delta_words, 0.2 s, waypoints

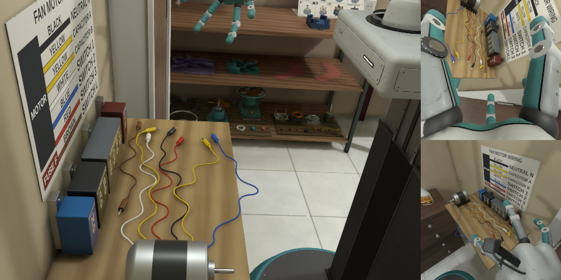R 24 267 1023, -43 48 -76, -82 15 56, 158, tips 0 -107 137, 96 -31 142, 48 66 149, -48 66 149, -78 -25 149. Base. Camera 556, 4 53 85, 100 -7 0

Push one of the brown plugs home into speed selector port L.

R close 3t500488490i509497494m491488503r508488503l514504503 B500500500
